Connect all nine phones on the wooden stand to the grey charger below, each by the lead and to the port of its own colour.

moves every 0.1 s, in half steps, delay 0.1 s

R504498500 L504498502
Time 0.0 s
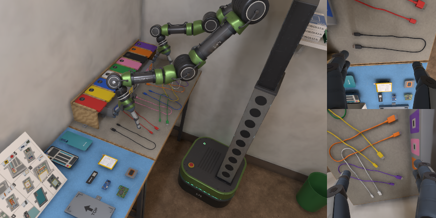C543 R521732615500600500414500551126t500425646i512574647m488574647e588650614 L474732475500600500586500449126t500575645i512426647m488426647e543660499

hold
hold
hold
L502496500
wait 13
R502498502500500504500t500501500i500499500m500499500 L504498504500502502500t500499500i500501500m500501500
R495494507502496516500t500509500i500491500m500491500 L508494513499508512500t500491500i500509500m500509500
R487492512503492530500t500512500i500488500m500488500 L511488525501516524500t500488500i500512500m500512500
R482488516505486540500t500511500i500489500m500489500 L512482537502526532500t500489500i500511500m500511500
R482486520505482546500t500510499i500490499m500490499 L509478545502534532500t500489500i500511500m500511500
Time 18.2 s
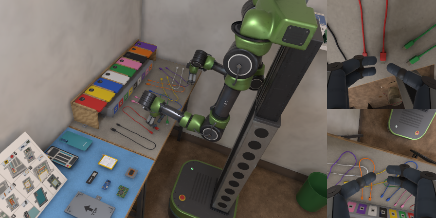C543 R564732571493600503499503400019t500481629i512517630m488517630e651695537 L514753491503600500573498569018t500518629i512483630m488483630e577700442

hold
hold
hold
L502518502496488496500
L502532504495478490500
L502532504495478490500
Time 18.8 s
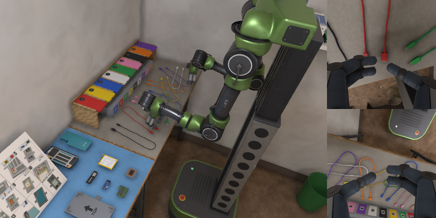C543 R564732571493600503499503400019t500481629i512517630m488517630e651695537 L513756491505600499569497572018t500518629i512483630m488483630e576700442

hold
hold
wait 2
L502498498
hold
hold
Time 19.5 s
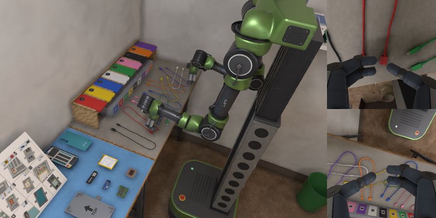C543 R564732571493600503499503400019t500481629i512517630m488517630e651695537 L513758492508600498565496576018t500518629i512483630m488483630e575700442

R502498498
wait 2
L504504506489506511500
L505508512483510519500
L505514512483508517500
L506518506
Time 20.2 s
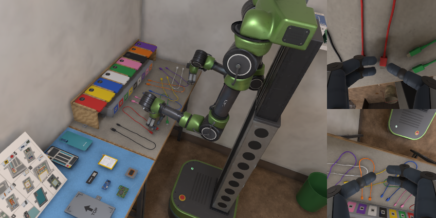C543 R564732571493600503499503400019t500481629i512517630m488517630e651695537 L514759493501600491567506574018t500518629i512483630m488483630e576700442

L504518502496502504500
L502514500
L500510500
L500508500
hold
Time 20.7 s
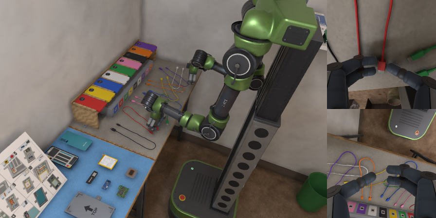C543 R564732571493600503499503400019t500481629i512517630m488517630e651695537 L514763493499599489568509573018t500518629i512483630m488483630e576700443

L502502498
hold
hold
L502500498
L502502500
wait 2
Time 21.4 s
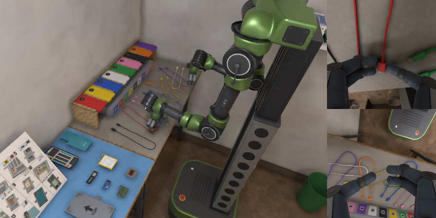C543 R564732571493600503499503400019t500481629i512517630m488517630e651695537 L514763493499599489568509573018t500518629i512483630m488483630e576700443

hold
L502502498
hold
L502502498
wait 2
L502496496511500491500t500500501
L504494494519502483500t500497501i500504500m500504500
L502492494517502485500t500496500i500505500m500505500
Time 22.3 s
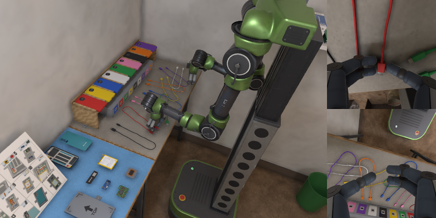C543 R564732571493600503499503400019t500481629i512517630m488517630e651695537 L514763493502600492568505573018t500518629i512483630m488483630e576700443

Lt500495500
Lt500495500i500505500m500505500
Lt500495500i500505500m500505500
Lt500499500i500501500m500501500
Lt500497498i500503498m500503498
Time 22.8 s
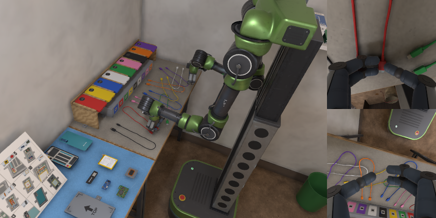C543 R564732571493600503499503400019t500481629i512517630m488517630e651695537 L514762493507600498569497572006t500512630i512488632m488488631e575700443

Lt500495497i500505497m500505497
hold
Lt500494497
Li500506497m500506497
Lt500493496
hold
L502494500502506502500t500492495i500507496m500507496
L500480502504520504500
L496470504505532510500
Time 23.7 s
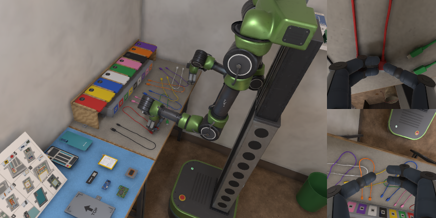C543 R564732571493600503499503400019t500481629i512517630m488517630e651695537 L514762493506600498570497571006t500512629i512488631m488488631e575700443

L490464505509538517500t500490494i500508496m500508496
L488466507511538523500
L485470509510538527500i500509495m500509495
L485476509508538529500t500489493
L485480509506540530500
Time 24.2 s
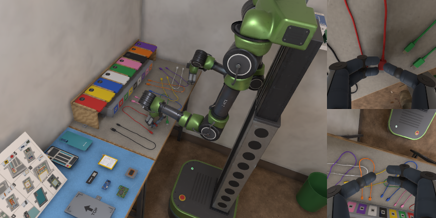C543 R564732571493600503499503400019t500481629i512517630m488517630e651695537 L511756495493600504586504551006t500512629i512488631m488488631e576700442

L485482509506540530500t500488492i500510494m500510494
L485484511504540528500
L485486509502540528500
L485488509500540528500t500486491i500511494m500511494
L485490509498542526500
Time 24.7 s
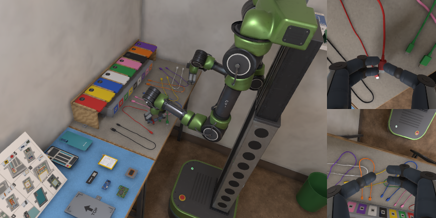C543 R564732571493600503499503400019t500481629i512517630m488517630e651695537 L507752497475596512594522525006t500512629i512488631m488488631e579700441

L485490509496542526500t500485490i500512493m500512493
L485490509495542524500
L485490509493544524500
L485492511491544521500t500484489i500513493m500513493
L485492511489544521500
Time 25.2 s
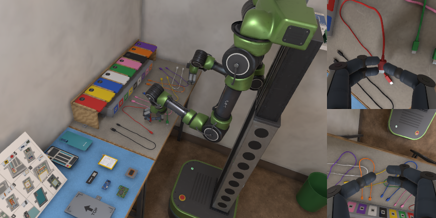C543 R564732571493600503499503400019t500481629i512517630m488517630e651695537 L504751499463591519592539495006t500512629i512488631m488488631e579700441

L485494513489544519500t500483488i500514492m500514492
L485494511487544517500
L485494513485544515500
L487494513485544515500t500482487i500515491m500515491
L485494513483544515500
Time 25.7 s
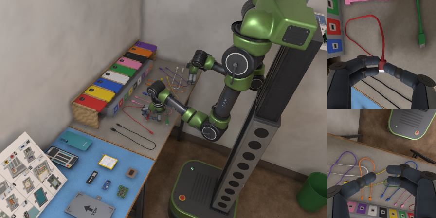C543 R564732571493600503499503400019t500481629i512517630m488517630e651695537 L500749502458588524580548464006t500512629i512488631m488488631e577700443

L485494513483544513500t500481485i500516490m500516490
L485494515483544513500
L485496515481544511500
L483496517481544509500t500480484i500517489m500517489
L483496517479544509500
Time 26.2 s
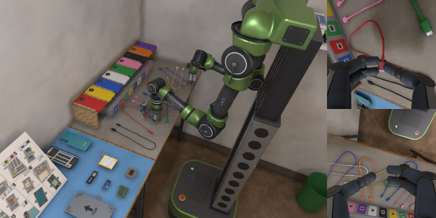C543 R564732571493600503499503400019t500481629i512517630m488517630e651695537 L497749505458587526559548435006t500512629i512488631m488488631e574700446

L481496519480544507500
L481496523478544505500
L481496523476544503500
L478496525476542501500
L478496527474542496500
